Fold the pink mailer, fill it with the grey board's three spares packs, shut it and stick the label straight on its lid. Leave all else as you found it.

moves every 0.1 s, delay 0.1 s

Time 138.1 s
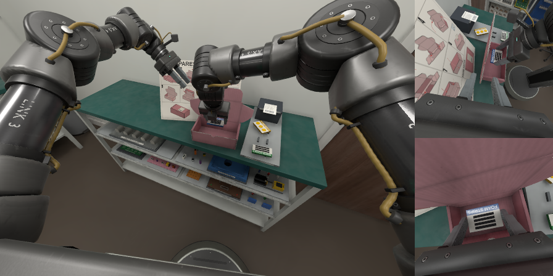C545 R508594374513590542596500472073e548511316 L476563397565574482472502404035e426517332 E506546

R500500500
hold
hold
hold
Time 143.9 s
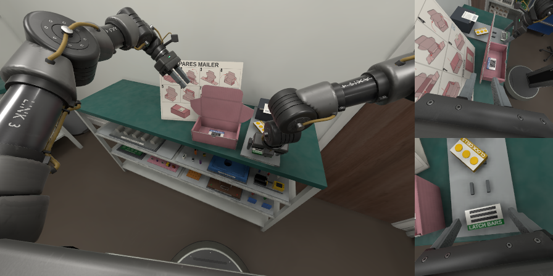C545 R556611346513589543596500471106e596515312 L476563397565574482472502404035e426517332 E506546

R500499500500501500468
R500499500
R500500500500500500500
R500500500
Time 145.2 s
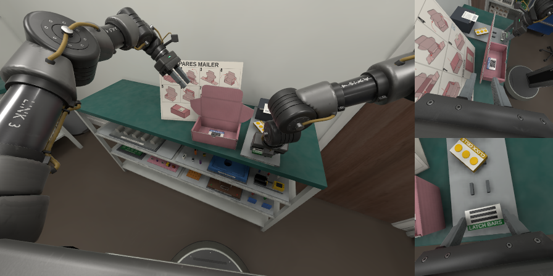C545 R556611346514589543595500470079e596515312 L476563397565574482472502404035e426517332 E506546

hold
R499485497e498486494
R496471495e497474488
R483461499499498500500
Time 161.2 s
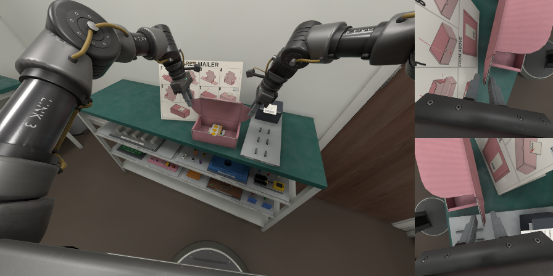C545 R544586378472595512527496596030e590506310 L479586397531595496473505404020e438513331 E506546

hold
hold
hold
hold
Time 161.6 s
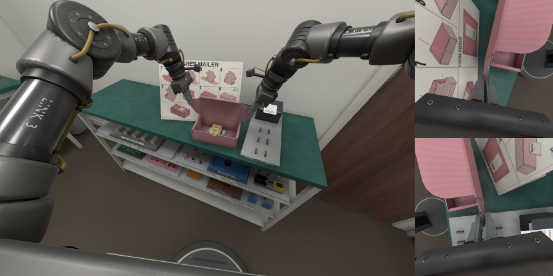C545 R544586378472595512528496596003e589506310 L479586397531595496473505404002e438513331 E506546

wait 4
L500499499
hold
L500499499
hold
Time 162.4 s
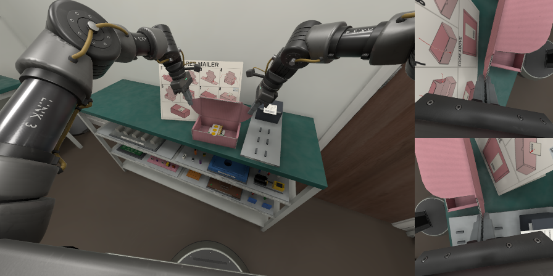C545 R544586378471595512527496596002e590506310 L479586397531595496473505404002e438513331 E506546

hold
R499500497500508500500 L500499497500493500500e493502501
R497500494500516500500 L500500494500485499500
R496500492500519500500 L499500491500481499500e475500500
R495500492500520501500 L499499491500480499500
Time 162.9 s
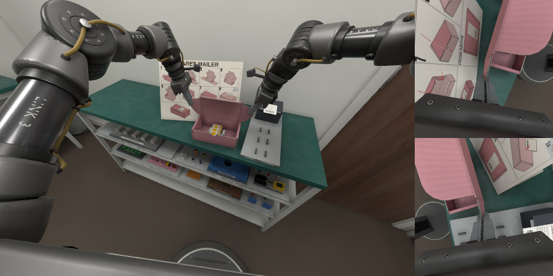C545 R543586377473595516538496593002e591506309 L478586396532595499482505402002e434513331 E506546

R495500493500520501500 L500500492499480499500
R495501494500520501500 L501500492499480498500
R495501494500520501500 L502500492500480498500
R494500494500520501500 L502500492500480498500
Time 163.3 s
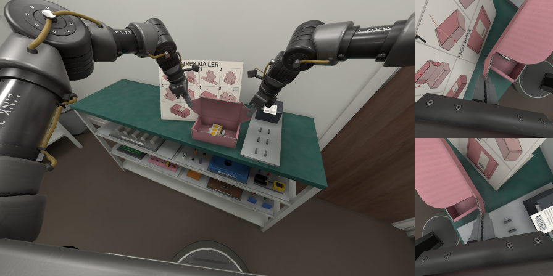C545 R542586374477595523562496579002e594505308 L478586393532595507510504401002e425512330 E506546

R493500495500520501500 L502500492499480498500
R493501495500520501500 L503500493499480499500
R493501495500520501500 L503500493499481499500
R493501496500520500500 L504500493500481499500
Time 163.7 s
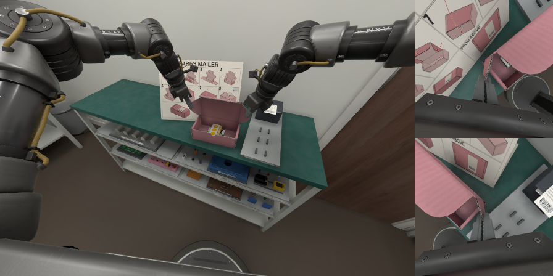C545 R540586372483594530581496558002e594505308 L479586390530594516538504408002e419513330 E506546

R493500497500520500500 L504500493500480499500
R493501497500519500500 L505500493499480499500
R492501497499519500500e482496504 L505500493499481499500
R493501498500520500500e480496504 L506500494500481499500
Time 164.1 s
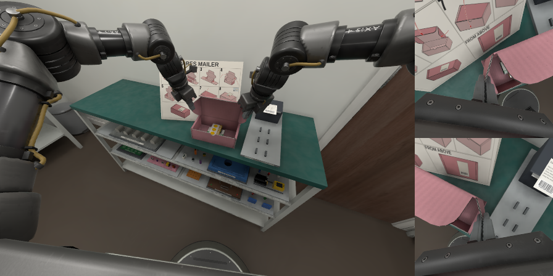C545 R536586371492594534595498530002e588504310 L481586387525594525566503425002e417513330 E506546

R493501498500520500500e479497504 L506500495500481499500
R492501498500520500500 L506500495500481499500
R492501499500520500500 L507500495500481499500
R492501500501520500500 L507500495501480499500
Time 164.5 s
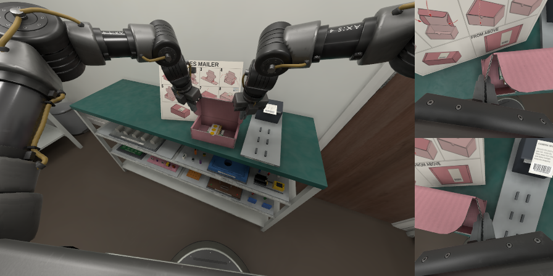C545 R534586370499594535600499505002e582504311 L483587385519594530582501442002e419513330 E506546

R492501499502519500500 L507500495502481498500
R492502498504518500500 L506501495504482498500
R493505497508515499500 L504504494508485496500
R494507495513511497500 L503506493512489495500
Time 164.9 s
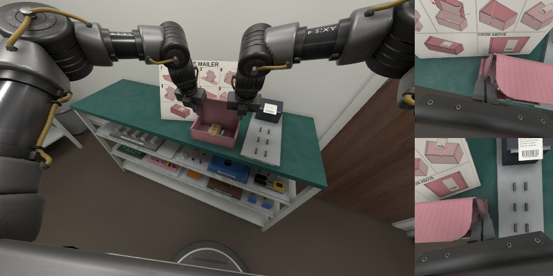C545 R531586370509592537597500478002e574504313 L485587383512592537595500467002e423513330 E506546

R495509493516506496500e482496500 L500508492516494494500
R496510492518502495500e476491497 L498509492518498495500
R497511492518500494500e471494498 L498510492519500495500
R498512492518500494500e466502500 L498511493518501495500
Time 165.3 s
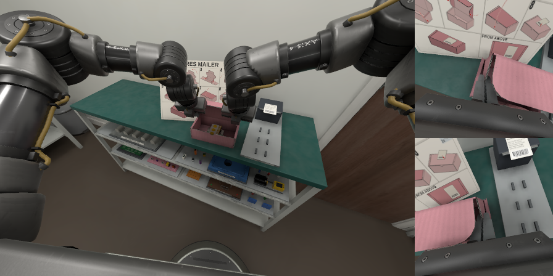C545 R529590368517581556595502468002e566503313 L486590380515581557597498477002e419516331 E506546

R499513493518499493500e455503498 L498512494518501495500
R499513495517499493500e451505497 L498511495517502496500
R500509496511499496500e467505498 L499507497510501498500
R500504498
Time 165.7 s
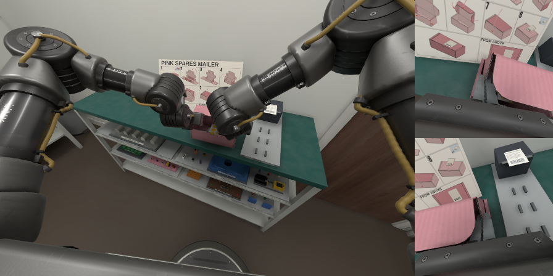C545 R528594365523560576595502470002e547504312 L485595377521559578597497475002e417523333 E506546

R501502499 L502499500499500501500
hold
hold
L499501500499501500512
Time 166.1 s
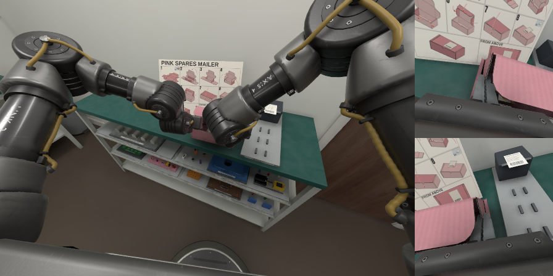C545 R528594365523559577595502470002e547504312 L485595377521558579597498475002e417523333 E506546

L498501500
L498500500
L496498498498500501536
L489488485495500502500e496478492
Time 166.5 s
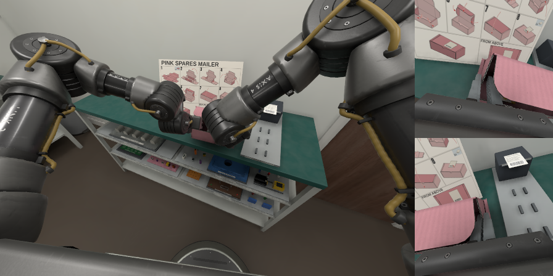C545 R528594365523559577595502470002e546504312 L484595377522559578597498475021e415523333 E506546

L481477474491499503500e489465486
L473471479482498505500e475462479
L470472490473496507500
L481473500471489501500
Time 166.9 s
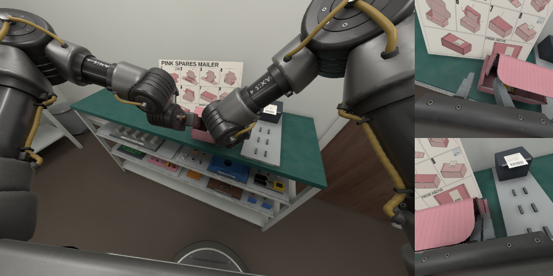C545 R528595365523559577595502470002e546504312 L477588370518569570597499476043e410513328 E506546

L497475504474480495500e512476491
L509477506478473492500e527476494
L514479507481471491500e532477495
L514480507483470491500e532482496
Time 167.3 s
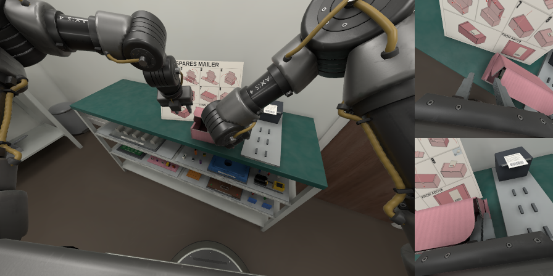C545 R528595365523559577595502470002e546504312 L475577371508591541599488508043e415500323 E506546

L513481508484471491500e531485496
L515486506483471490500e531491499
L519491503483471490500e530499503
L522498500483470491500e529504505
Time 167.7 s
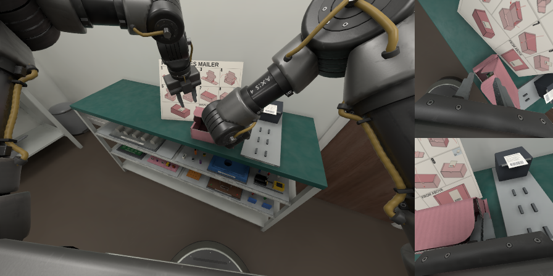C545 R528595365524559577595502470002e546504312 L481570374508597521584482551043e428497322 E506546

L524503499483470491500e527509507
L525505499483471491500e522515508
L524507498484472490494e517515509
L522510498485474491500e511515508
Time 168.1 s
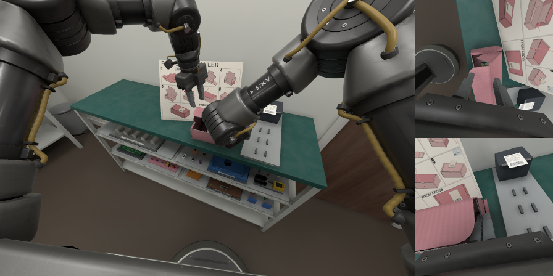C545 R528595365523559577595502470002e546504312 L489571374515599504558488581043e436500325 E506546

L519513498488479493500e506517509
L513517499493488496500
R500501500499500500512 L507520499
R501501500 L503514499
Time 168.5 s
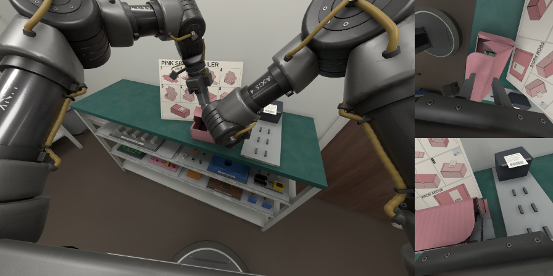C545 R528594365523559577595502470002e546504312 L497576373525597493530499595037e439508329 E506546

R502501499
R503501499
R504499496499500501540
R504490482497500502540
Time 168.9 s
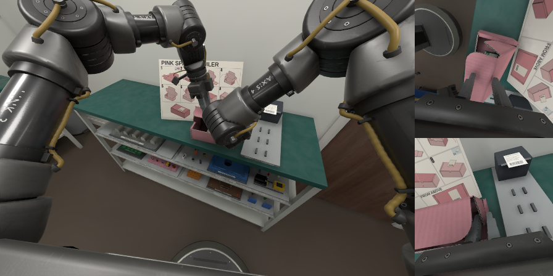C545 R529595364523559577595501470021e547504312 L498579372525597493530499595037e438509329 E506546

R507481467495499504532
R523482467488498507500
R541491478482497511540 L500500500
R548501500477496514540e619501488
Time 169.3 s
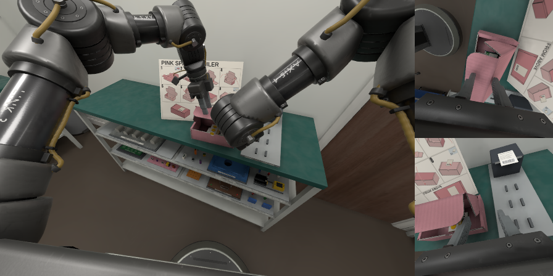C545 R535589354518569570596505471067e569494308 L498579373525597493530498595037e439509329 E506546

R546508518476496515500e611519486
R539510531477495515500e586529488
R532511536479495514500e555531494
R524510543480496514500e525529505
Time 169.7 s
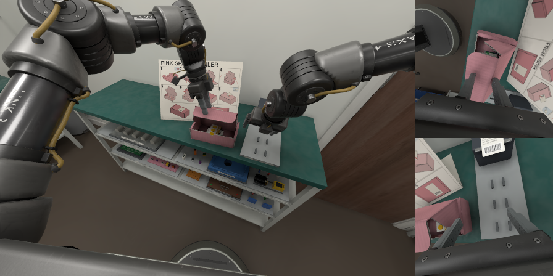C545 R550592359501588548595514473100e598501304 L498579373525597494530499595038e438509329 E506546

R516510546480496513500 L499501500500499500508
R507509545481497512500 L498505499
R499508540483497511500 L498508497501499499500
R488506537487498509500 L498510496503500499500
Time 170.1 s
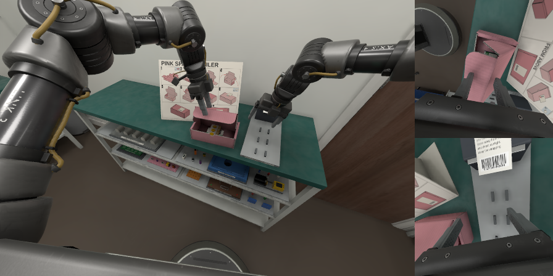C545 R558596377481596520593524473100e600513309 L498580373525597494529498596045e437509329 E506546

R473508532491498506500 L498510496503500499500
R459511526495499504500 L498510495503499499500
R450513520e443525515
R447514515e447521508
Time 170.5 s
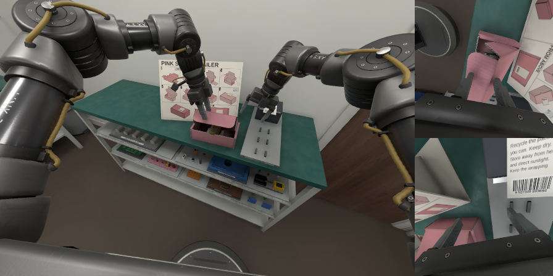C545 R548600390471596505592529472100e577524321 L497583371526596498529494596046e432511330 E506546

R445514511500500500500e450521506
R449513506 L500501500
R456511500
R467508494
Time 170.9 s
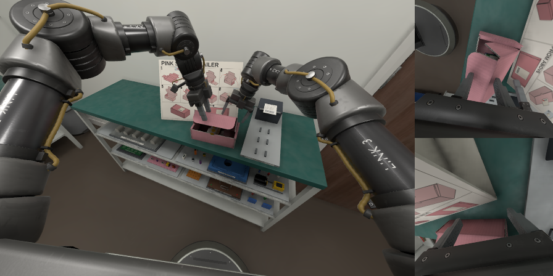C545 R524606394471596504592529472100e553534323 L497584371527596499528493596046e431512331 E506546

R479505489
R488502489
R496500493
hold
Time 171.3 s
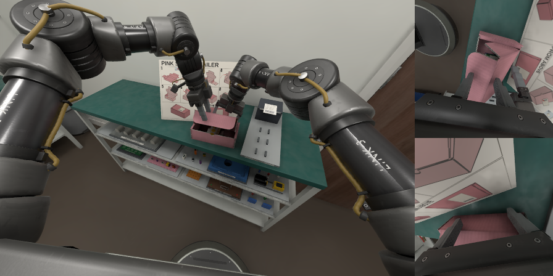C545 R516608391471596504591529472100e554533323 L497584371527596499528493596046e431512331 E506546

hold
hold
L500506502507498498500
L500511504514496496497
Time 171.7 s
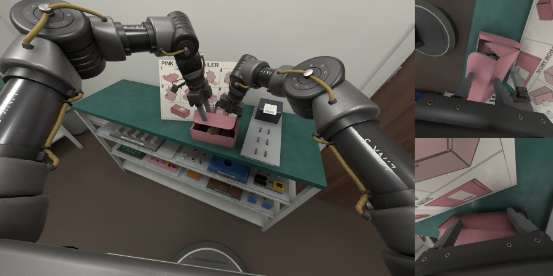C545 R516608390471596504591529472100e555532323 L497584371527596499528493596046e431512331 E506546

R499500500 L499513505516496494500
L500513506515496494496
L500514505513496496500
L501515504510497497500
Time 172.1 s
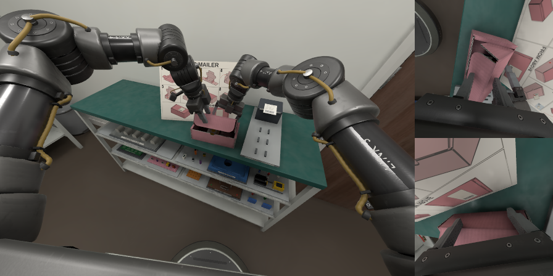C545 R516608390471596504591529472100e555532323 L497589373533592522521470593042e419517332 E506546

L501515503506498498500
L500516500
L499516498499500500500
L499516497496501501522
